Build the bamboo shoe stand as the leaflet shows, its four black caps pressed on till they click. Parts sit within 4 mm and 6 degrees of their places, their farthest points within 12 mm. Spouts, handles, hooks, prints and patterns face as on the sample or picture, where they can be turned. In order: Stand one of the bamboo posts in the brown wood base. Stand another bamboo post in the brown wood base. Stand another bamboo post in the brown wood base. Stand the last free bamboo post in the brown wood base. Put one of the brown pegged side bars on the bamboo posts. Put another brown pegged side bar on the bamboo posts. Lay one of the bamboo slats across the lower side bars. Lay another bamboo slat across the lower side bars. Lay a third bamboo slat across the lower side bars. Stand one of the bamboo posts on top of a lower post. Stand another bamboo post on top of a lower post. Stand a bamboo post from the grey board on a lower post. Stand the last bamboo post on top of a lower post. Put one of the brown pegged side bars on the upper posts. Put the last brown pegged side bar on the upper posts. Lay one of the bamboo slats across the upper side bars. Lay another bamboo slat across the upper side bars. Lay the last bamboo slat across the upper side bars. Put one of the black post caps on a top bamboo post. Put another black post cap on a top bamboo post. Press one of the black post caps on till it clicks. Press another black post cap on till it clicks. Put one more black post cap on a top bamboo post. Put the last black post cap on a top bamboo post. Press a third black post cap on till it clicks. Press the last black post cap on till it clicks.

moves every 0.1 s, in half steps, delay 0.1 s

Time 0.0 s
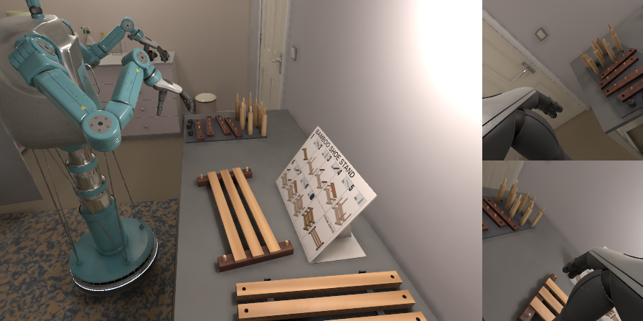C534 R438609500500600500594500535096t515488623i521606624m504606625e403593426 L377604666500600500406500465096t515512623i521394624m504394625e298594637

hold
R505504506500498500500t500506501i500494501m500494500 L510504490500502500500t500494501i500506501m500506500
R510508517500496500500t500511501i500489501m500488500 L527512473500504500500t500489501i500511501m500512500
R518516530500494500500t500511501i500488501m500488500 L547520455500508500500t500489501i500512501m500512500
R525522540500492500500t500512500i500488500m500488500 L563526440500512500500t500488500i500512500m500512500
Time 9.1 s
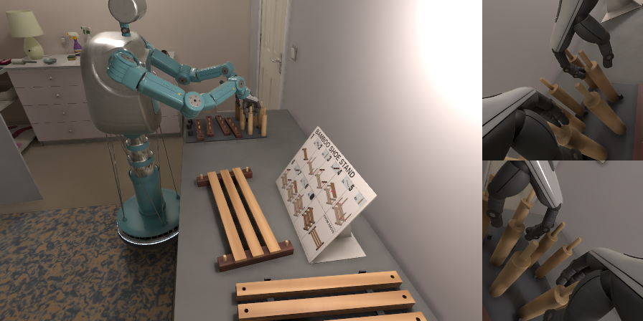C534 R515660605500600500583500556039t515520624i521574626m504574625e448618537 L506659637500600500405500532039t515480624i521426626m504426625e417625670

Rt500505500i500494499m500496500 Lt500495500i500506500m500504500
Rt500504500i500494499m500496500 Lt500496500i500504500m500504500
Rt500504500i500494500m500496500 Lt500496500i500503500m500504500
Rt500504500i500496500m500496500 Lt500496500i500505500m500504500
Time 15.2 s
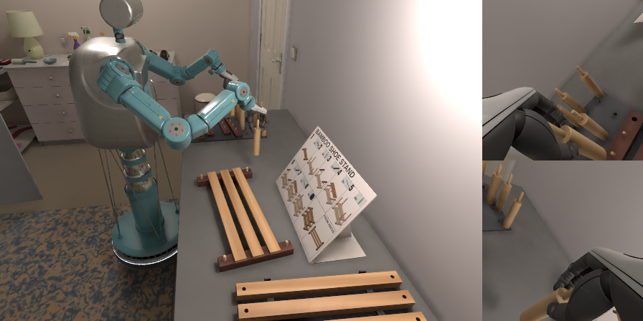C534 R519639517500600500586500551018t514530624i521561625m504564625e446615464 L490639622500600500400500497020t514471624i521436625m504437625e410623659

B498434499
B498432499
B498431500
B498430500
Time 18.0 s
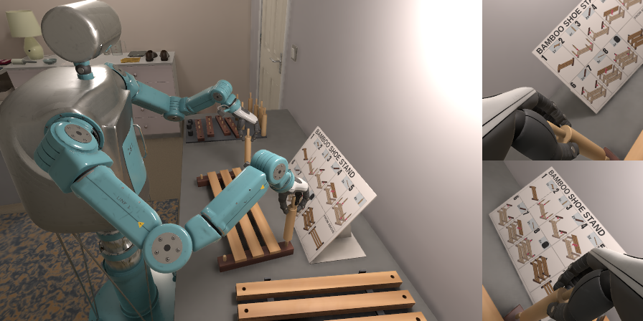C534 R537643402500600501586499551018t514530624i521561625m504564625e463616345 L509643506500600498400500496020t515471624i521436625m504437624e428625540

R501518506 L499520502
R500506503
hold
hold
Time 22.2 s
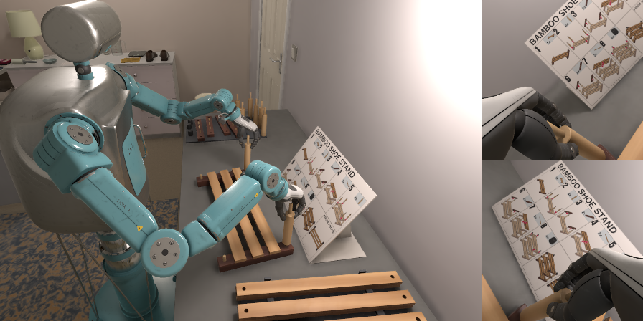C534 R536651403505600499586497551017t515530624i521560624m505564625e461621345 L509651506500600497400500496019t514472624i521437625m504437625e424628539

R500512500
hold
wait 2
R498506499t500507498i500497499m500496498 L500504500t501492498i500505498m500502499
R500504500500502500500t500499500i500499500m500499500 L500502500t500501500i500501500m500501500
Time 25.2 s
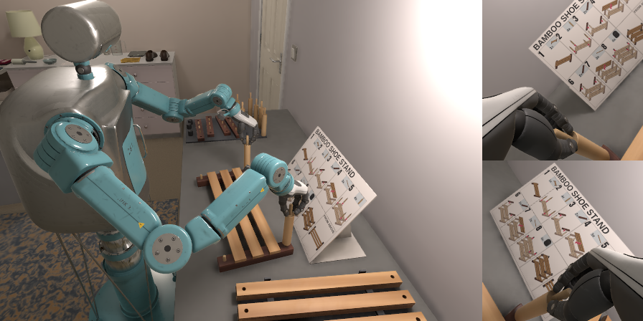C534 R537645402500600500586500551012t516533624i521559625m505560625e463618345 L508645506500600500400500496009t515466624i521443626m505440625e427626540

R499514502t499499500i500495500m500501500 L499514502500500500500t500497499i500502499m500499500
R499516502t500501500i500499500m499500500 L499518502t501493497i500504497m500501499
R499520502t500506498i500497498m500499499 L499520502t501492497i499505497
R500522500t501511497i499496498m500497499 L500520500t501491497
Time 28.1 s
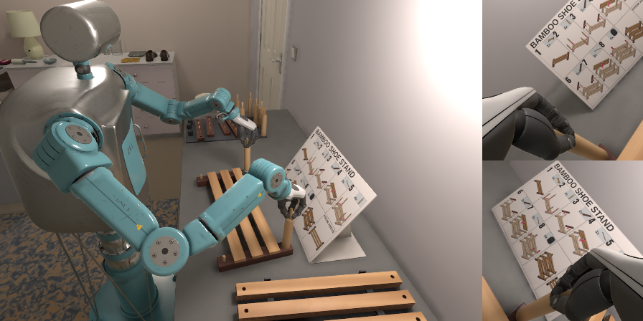C534 R536649402501600500586499551000t516540623i521551623m504557624e462619345 L507649505501600500400501496000t516460623i521450624m504442625e425628539

R500512500 Lt501486494i500509496m500505498
Rt500515494i500491496m501492497 Lt501484493i499510495m500506498
Rt500511496i500494498m500494498 L500510500t501487495i499508496m500505498
R500508500t500504499i500498500m500498500 L500506500t500496499i499502499m500502500
R500500500t500499500i500503501m500501500 L500500500t500501500i500499500m500499500
R500478500t500498500i500503500 L500488500t500502500i500498500m500498500
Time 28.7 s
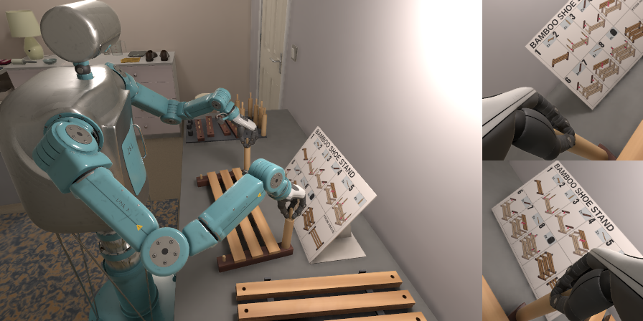C534 R536649402501600500586499551000t516541623i521549623m504557624e462620345 L507649505501600500400501496000t516459623i521450624m504442624e425628539

R500450500t500498500i500503500m500502500 L500470500t500502500i500498500m500498500
R499420504t500498500i500503500m500502500 L500450500t500502500i500497500m500498500
R498412516500498500500t500494500i500509501m500506500 L500440500t500506500i500492500m500495500
R500440552500494500500t500487501i500516501m500512500 L507436493t500512501i500485501m500489500
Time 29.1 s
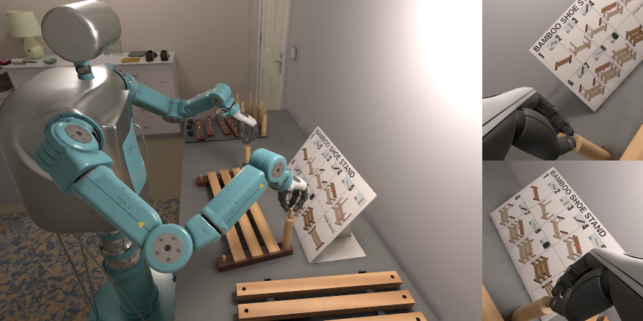C534 R536639402500600500586500551003t516538623i521553623m504559625e464616345 L507643505500600500400500496003t516462623i521447624m504440625e427626539

R501480584500490500500t500483501i500519501m500514500 L516442485t500517501i500480501m500484500
R499506603500486500500i500515501 L531470468500502500500t500515501i500484501
R499516608500486500500t499491501m500506501 L543500454500504500500m500494500
R500520606500488500500 L549518449500506500500
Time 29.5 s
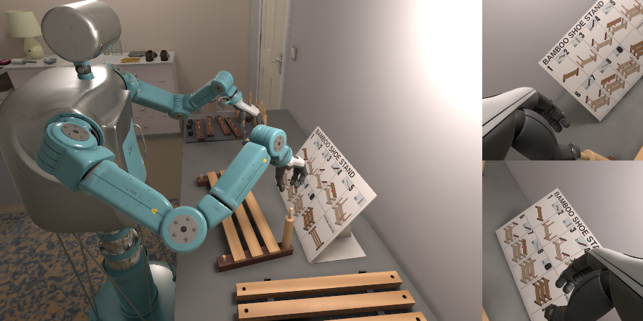C534 R536633421500600500582500558037t516521624i521573625m504574625e472613360 L512632500500600500400500497038t515479624i521427625m504424625e437620534

R498522605500488500500 L549524449m500501500
R499520603500486500500 L544524453501504498500
R500518596500488500500 L538520461501504498500
R498514578501490498500 L529516470
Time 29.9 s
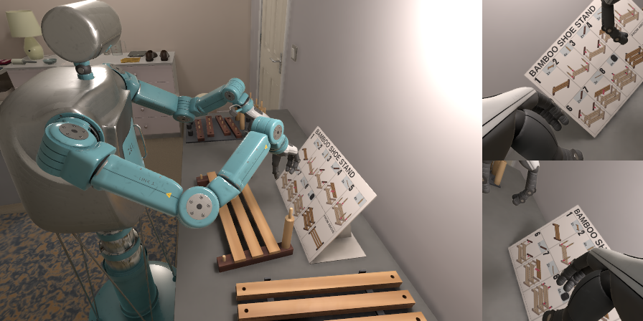C534 R536636440499600499576501564042t515518625i521575625m504575625e474613372 L521636490500600500400500500042t515482625i521425625m504424625e442620527

R497512555501494498500 L520512480
R500506527 L509506487
hold
L500500500
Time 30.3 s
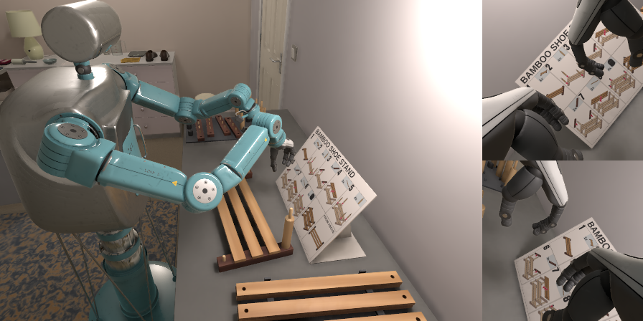C534 R536639453500600499573501568042t515518625i521575625m504575625e475612382 L526639486500600500400500501042t515482625i521425625m504424625e445619522

hold
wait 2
B500502500
B501507500
R499500502 B503514500
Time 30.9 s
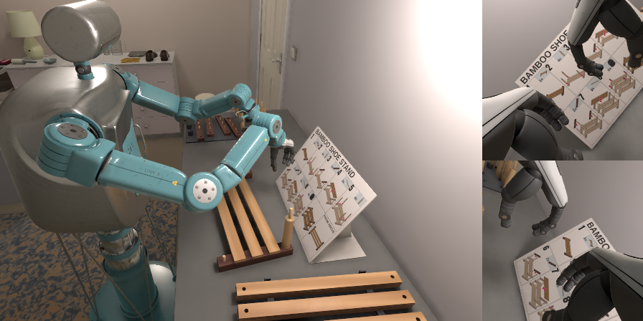C534 R536639453500600500573500568042t515518625i521575625m504575625e475612382 L526639486500600500400500501042t515482625i521425625m504424625e445619522

B504522500
B505529500
B506536500
B508542500
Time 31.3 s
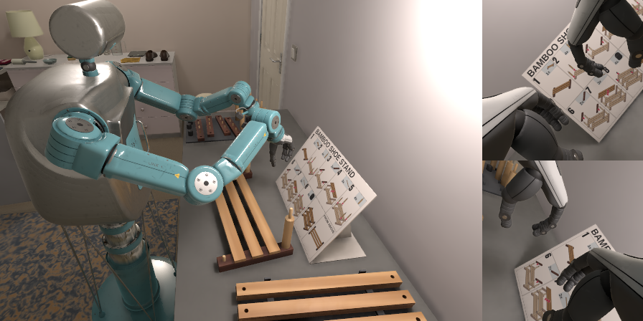C534 R535639462500600500573500568042t515518625i521575625m504575625e475612391 L526639495500600500400500501042t515482625i521425625m504424625e445619531

B509547500
B509552500
B510557500
B511561500
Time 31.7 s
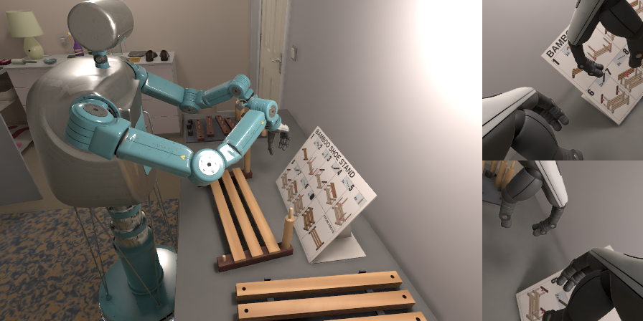C534 R536639483500600500573500568042t515518625i521575625m504575625e475612412 L526639516500600500400500501042t515482625i521425625m504424625e445619552

B512564500
B512566500
B512568500
B512569500
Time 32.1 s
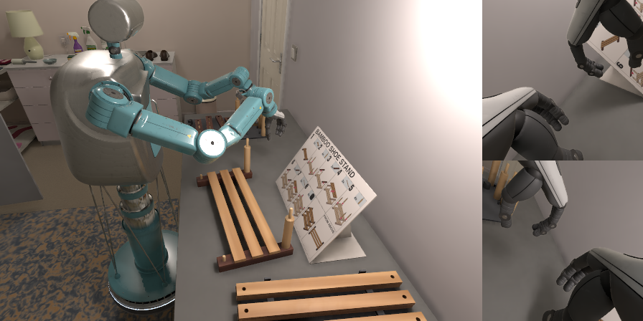C534 R535639512500600500573500568042t515518625i521575625m504575625e475612441 L526639545500600500400500501042t515482625i521425625m504424625e445619581

B512569500
B512568500
B512566500
B512563500
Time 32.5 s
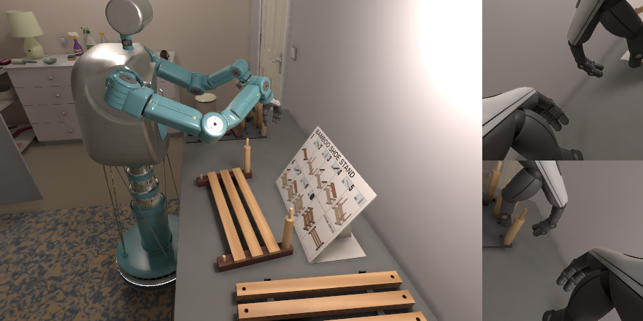C534 R535639543500600500573500568042t515518625i521575625m504575625e475612473 L526639576500600500400500501042t515482625i521425625m504424625e444619612

B511560500
B510557500
B509553500
B509547500
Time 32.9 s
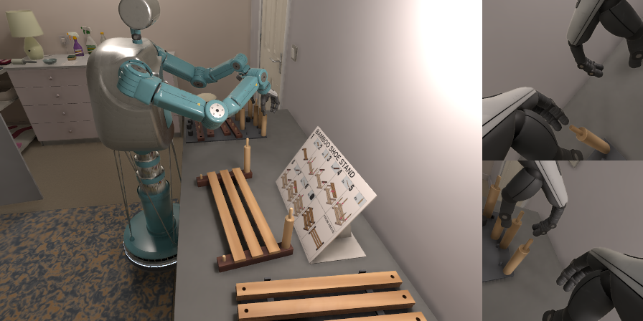C534 R535639574500600500573500568042t515518625i521575625m504575625e475612506 L525639607500600500400500501042t515482625i521425625m504424625e444619646

B508541500
B506535500
B505529500
B504522500
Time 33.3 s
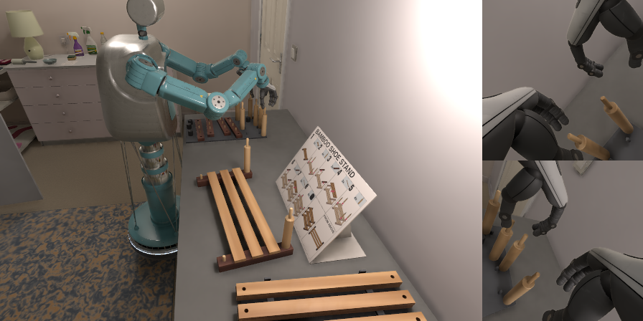C534 R535639592500600500573500568042t515518625i521575625m504575625e475612523 L526639625500600500400500501042t515482625i521425625m504424625e444619663

B503515500
B501507500
hold
hold
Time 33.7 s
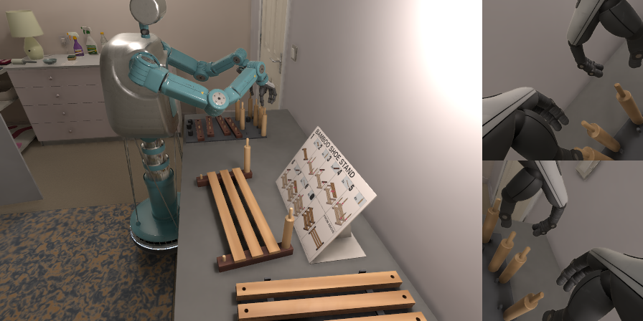C534 R535639598500600500573500568042t515518625i521575625m504575625e475612527 L526639631500600500400500501042t515482625i521425625m504424625e444619667

hold
hold
hold
hold
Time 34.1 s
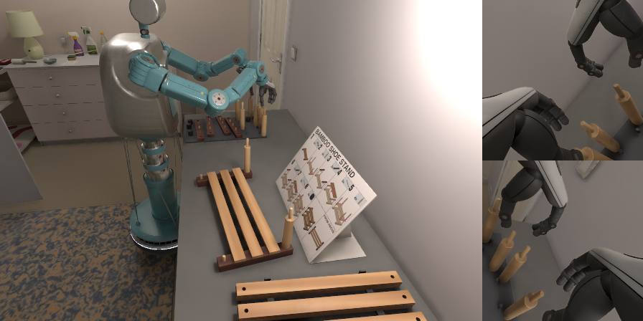C534 R535639597500600500573500568042t515518625i521575625m504575625e475612526 L525639630500600500400500501042t515482625i521425625m504424625e444619666

Rt500501500m500499500 L500500500t500499500
R497506508 L497506508m500501500
R495512516500498500500 L495510514
R494512518 L493512517
R495510514 L494512515500498500500
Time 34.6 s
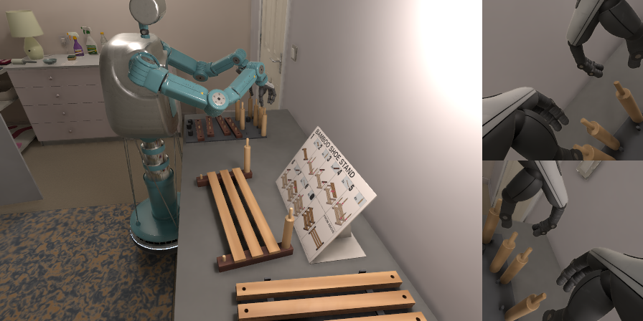C534 R535640599500600500573500568041t515519625i521575625m504575625e475612528 L525640631500600500400500501041t515481625i521425625m504425625e443620668

R497508508
hold
hold
hold
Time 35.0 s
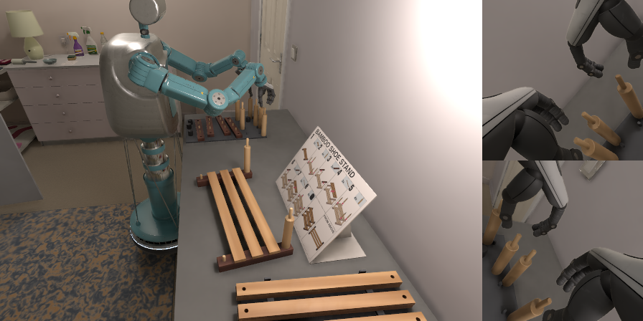C534 R534641601500600500573500569041t515519625i521575625m504575625e474613529 L524641633500600500400500500040t515481625i521425625m504425625e442621669

hold
hold
hold
R500500497
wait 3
R500524503500498500500 L499524502
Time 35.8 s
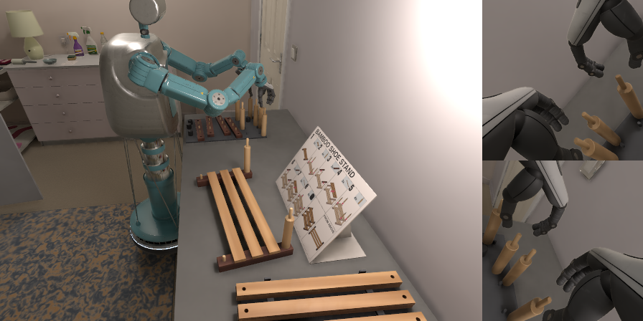C534 R534641600500600500573500569041t515519625i521575625m504575625e474613529 L524641633500600500400500500040t515481625i521425625m504425625e442621669

R500550503 L499550502499500502500
R500568503 L500568500
R502568501 L500572500
R500558500 L500560500
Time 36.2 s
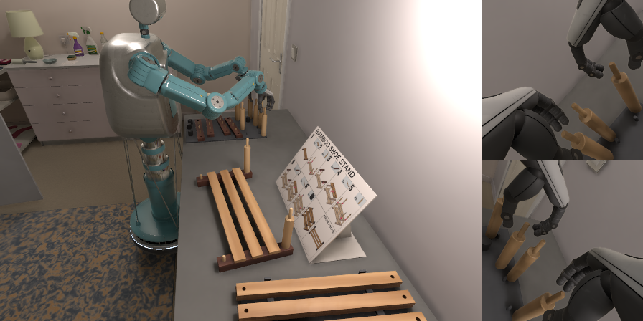C534 R534652601500600500572500569041t515519625i521575625m504575625e472616529 L524652633499600500400499500040t515481625i521425625m504425625e440624668

R500540500 L500540500
R500520500 L500518500
L500506500
hold
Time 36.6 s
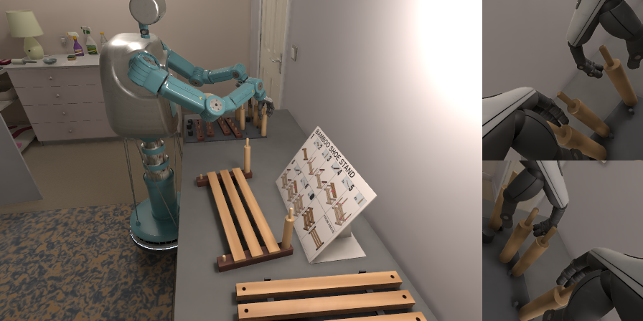C534 R534660601500600500572500569041t515519625i521575625m504575625e470620530 L524659634500600500400500500040t515481625i521425625m504425625e437627668

hold
Rt500503500i500498501m500497500 Lt500497500i500503500m500502501
Rt500506500i500496501m500495500 Lt500495500i500505500m500504501
Ri500495500m500495500 Lt500495500m500505500
Rt500505500i500493500m500495500 Lt500495500i500505500m500506500
Rt500505500i500493500m500495500 Lt499495500i500505500m500506500
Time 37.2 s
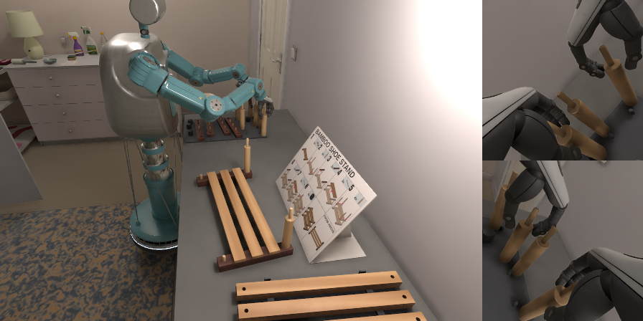C534 R534659601500600500572500569031t515524625i521571626m504570625e470620530 L524659633500600500400500500032t516476625i521430625m504429625e437627667

Rt500505500i500494500m500495500 Lt499495500i500505500m500505500
Rt500505500i500493500m500495500 Lt500495500i500505500m500506500
Rt500500499i500498500m500495500 Lt500495500i500505500m500506500
Rm500494500 Lt500500499i500499500m500505500
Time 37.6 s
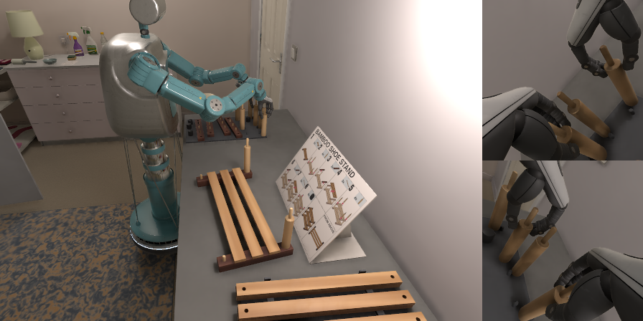C534 R534659601500600500572500569022t515527625i521565626m504564626e470620530 L524659633500600500400500500022t515472625i521434626m504436626e437627667

Rt500502500i500497499m500499500 Lt500498499i500502499m500501499
Rt501510498i500492498m500499499 Lt501491498i500506499m500502499
Rt501515497i499490497m500498498 Lt501484496i500510497m500503498
Rt501512497
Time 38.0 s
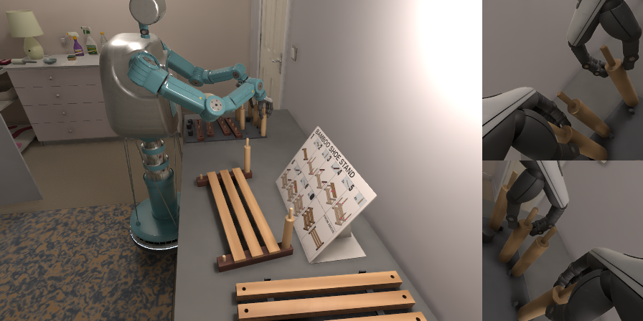C534 R534659601500600500572500569020t515528625i522564626m504562625e470620529 L524659634500600500400500500020t515471624i521435626m504438625e437627667

Rt501512497 Lm500504498
Rt502513497i500489497
Lt502486496i499510497
hold
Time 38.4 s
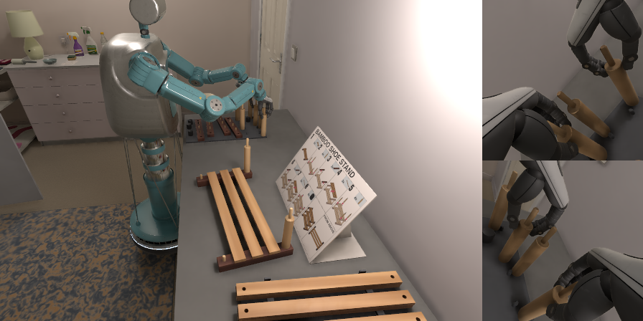C534 R534659601500600500572500569019t515528624i521564626m504561625e470620529 L524659634500600500400500500018t514470624i522435625m504439625e437627667

hold
Rt502514496 Lt502485496m501504499
Li499511497
Ri499488496
Lt503484496
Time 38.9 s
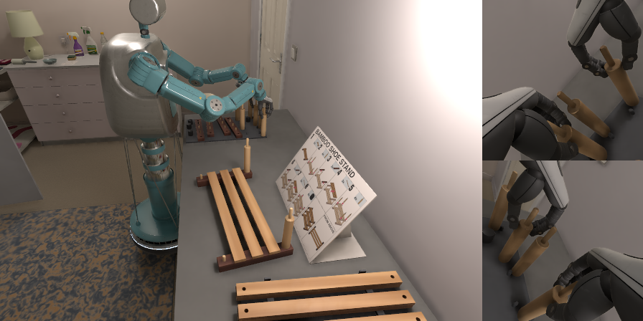C534 R534659601500600500572500569019t515529624i522564626m504561625e470620530 L524659634500600500400500500018t514470624i522435625m504438625e437627667

R500496500 L500498500m500505498
R500476500t502514496 L500484500t503484495
R500448500t502515496m501497499 L500466500i499512496
R500420500 L500444500t502483495
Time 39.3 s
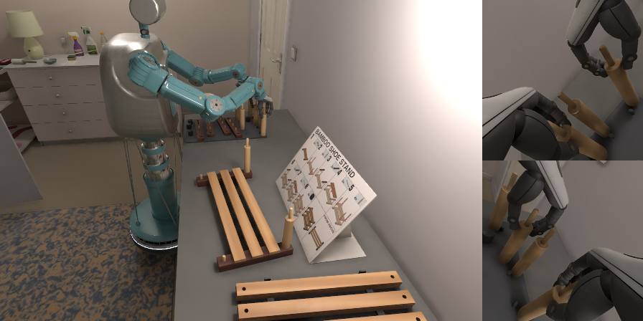C534 R534658601500600500572500569019t515529624i522563626m504561625e471619529 L524658633500600500400500500018t515470625i522435626m504439625e438627668

R502400501t502516496i498487496 L500428500i499513496
R500392500t503518495i498486496m500496499 L500420500
R500390500 L500418500
R500388500 L500416500
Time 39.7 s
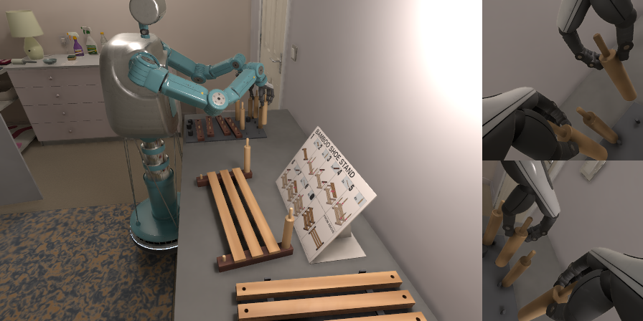C534 R534638601500600500572500569018t515529624i521564626m505561625e475612530 L524644634500600500400500500018t515470624i522435625m504439625e441622668

R500392497 L500414500
R499412477500502500500e517454490 L500414500
R498442454502506501500e512474467 L500416500
R500490428500510500500 L496418502
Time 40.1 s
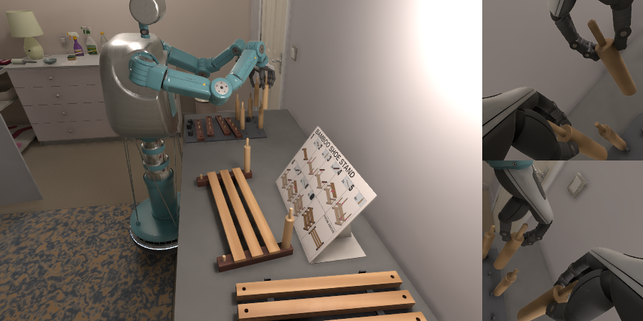C534 R534616599500600500573500569018t516529624i521564626m504561625e479601530 L524626634500600500400500500018t515470624i522435625m504439625e447614668

R499534413500512500500 L490424510e517454510
R498556404499512502500 L473452530
R498558404500512500500 L455484549500498500500
R498558407500512500500 L447508560
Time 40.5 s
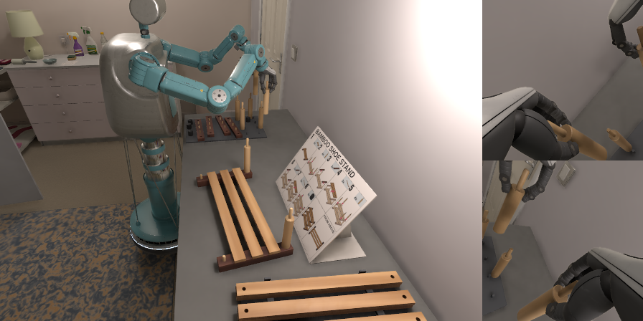C534 R534620582500600500578500563018t516529624i521564626m504561625e477606516 L521611636500600500400500500018t515470624i522435625m504439625e450606671

R498556407499512502500 L447518560502498501500
R500554408499512502500 L450520555502498501500
R499552413500512500500 L455518549
R498542432500508500500 L465514539499498502500
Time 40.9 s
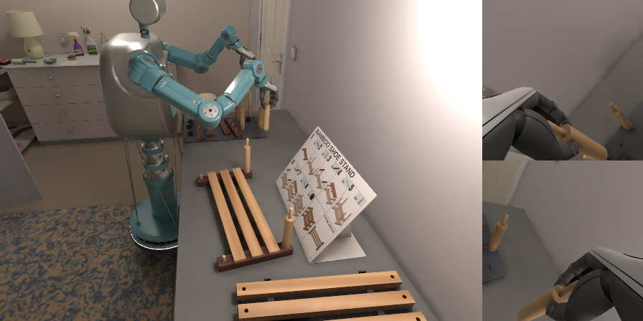C534 R533632562500600500583500555018t516529624i521564626m504561625e469615500 L510614649500600500400500498018t515470624i522435625m504439625e441612681

R498530452499506502500 L476510527
R499516474t501517495i500485495m500497498 L487506515
hold
hold
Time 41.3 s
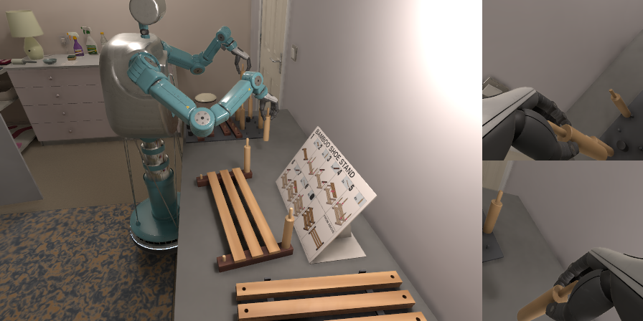C534 R533639550500600500586500551018t515529624i521564626m504560625e464618492 L504616655500600500400500497018t515470624i522435625m504439625e435615686

hold
hold
hold
B499497500
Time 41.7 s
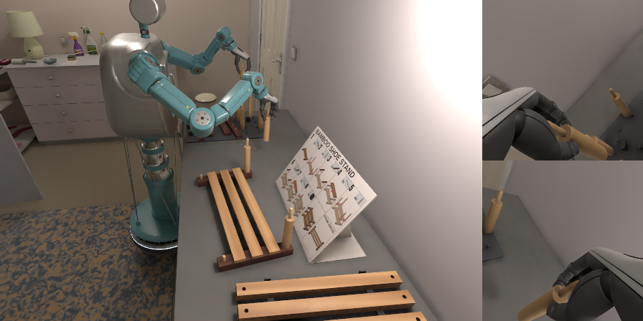C534 R533639550500600500586500551018t514529624i522563626m504561625e464618492 L504616655499600500400499497018t515470624i522435625m504439625e435615686

B496491500
R500500497501500498500 B493485500
B490480500
B487474501
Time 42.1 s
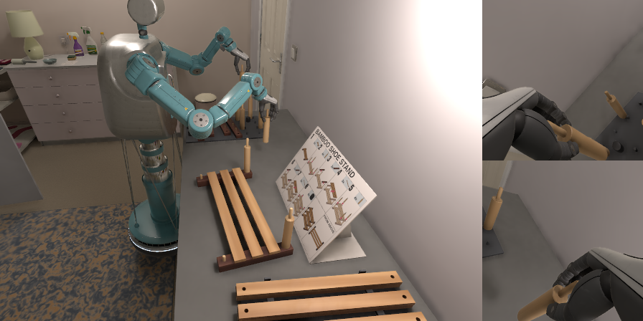C534 R532639546500600500586500551018t514529624i522563626m504561625e463618488 L503616650499600500400499497018t515470624i522435625m504439625e434615682

B485469501
B483464501
Rt503517495 B481459500
B478455500
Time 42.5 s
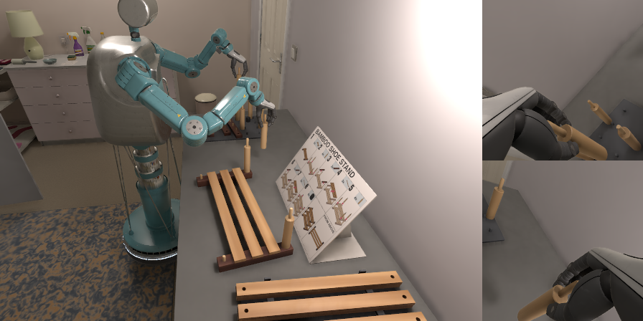C534 R528639530500600500586500551018t514529624i522563626m504561625e459618474 L499616635499600500400499497018t515470624i522435625m504439625e430615668

B476451501
B475447501
B474444501
L501500498 B472442501
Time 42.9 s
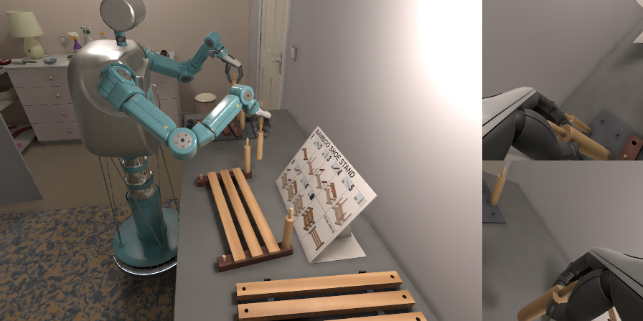C534 R521639506500600500586500552018t515529624i522563626m504561624e453618451 L492616611499600500400499497018t515470624i522435625m504439625e423615645

B471440501
B470438501
B470436501
B469435501
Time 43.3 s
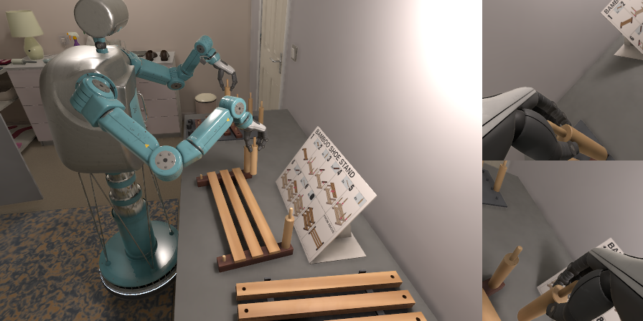C534 R513639478500600500585500552018t515529624i522563626m504561624e445618422 L484616582499600500400499497018t515470624i522435625m504439625e415615617

B469436501
B470437501
B470437501
Rt504517495i498485495 B471439501
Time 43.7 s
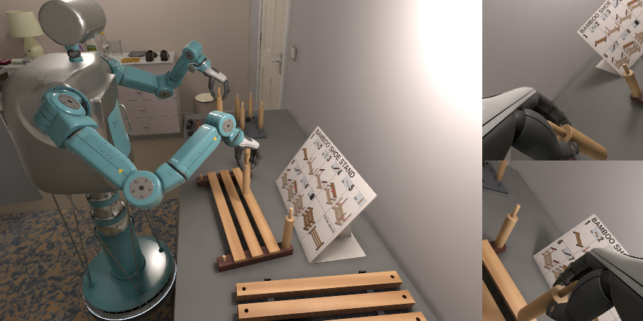C534 R505639447500600500585500552018t515529624i522563626m504561624e438618392 L475616552499600500400499496018t515470624i522435625m504439625e407615586

B472441501
B473443501
B474446501
B476450501
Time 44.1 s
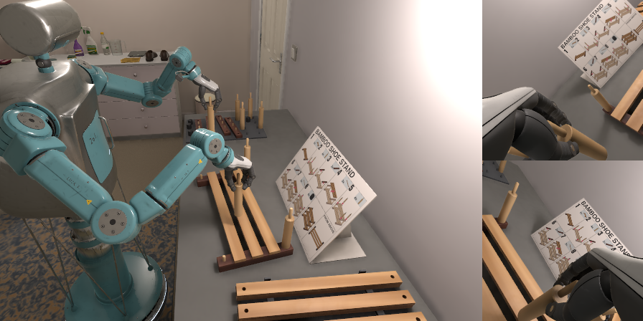C534 R498639420500600500585500552018t516529625i522563626m504560624e430618363 L468616524499600500400499496018t515470624i522435625m504439625e399615557

B478455501
B480459501
B483463501
Rt502518495m500498500 B485468500
